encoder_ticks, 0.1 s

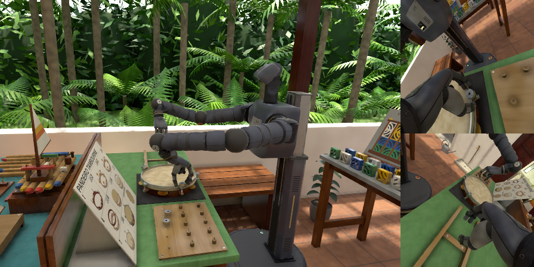R joints 72 33 -46 61 97 -103 -74, 597 -225 128, 0 0 -100, -20 98 0, 38, tips 15 20 124, 24 73 125, 6 73 125, -10 40 66, -22 39 59. L joints 93 34 -102 63 126 -105 -127, 532 242 71, 0 0 -100, 92 40 0, 40, tips 15 -19 124, 24 -75 126, 6 -74 126, -10 -40 65, -21 -39 59. Torso joints 607. Base. Camera 652 1300 581, -17 -95 -26, -99 17 4
2871,2423,1520,2743,3150,873,1210,38,15,20,124,24,73,125,6,73,125,-10,40,66,-22,39,59,3102,2440,889,2764,3480,853,604,40,15,-19,124,24,-75,126,6,-74,126,-10,-40,65,-21,-39,59,607,0,0,2048

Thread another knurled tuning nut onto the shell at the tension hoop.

2871,2423,1521,2744,3150,873,1210,38,15,20,124,24,73,125,6,74,125,-10,40,67,-21,39,59,3115,2451,899,2774,3488,843,626,40,15,-19,124,24,-75,126,6,-74,126,-10,-40,66,-21,-39,59,607,0,0,2048
